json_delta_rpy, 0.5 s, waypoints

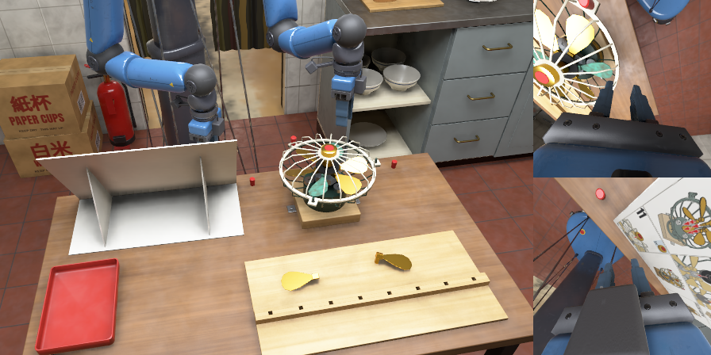R 275 -140 92, 0 0 -100, 54 -84 0, 32. L 473 152 192, 11 -5 -99, -48 87 -10, 32. Base. Camera 1171 -617 901, -60 45 -67, 60 80 -1

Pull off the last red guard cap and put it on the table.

{"right": {"position": {"x": 0.5, "y": 0.4, "z": 0.1}, "rotation": {"roll": -0.1, "pitch": 0.0, "yaw": 0.0}}, "left": {"position": {"x": -58.9, "y": -112.6, "z": -0.5}, "rotation": {"roll": 5.7, "pitch": -1.5, "yaw": -23.1}}, "base": {"forward": 0.1, "left": 0.0, "turn_left": 0.0}}
